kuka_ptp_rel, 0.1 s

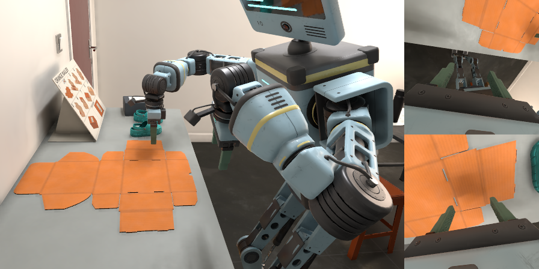R joints 105 46 -97 100 87 -82 55, 491 -241 80, 0 0 -100, -1 -100 0, 82. L joints 88 63 -48 128 110 -98 68, 349 232 247, -5 -34 -94, 3 -94 34, 78. Torso joints 469. Base. Camera 545 923 594, -19 -90 -39, -98 17 8

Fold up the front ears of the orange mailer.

R: PTP_REL {A1 -0.04, A2 -0.06, A3 -0.02, A4 0.02, A5 -0.06, A6 0.02, A7 0.09}
R: GRIP(41.9)
L: PTP_REL {A1 -0.10, A2 -3.40, A3 -2.30, A4 -1.58, A5 -4.00, A6 -0.46, A7 0.74}
L: GRIP(41.6)
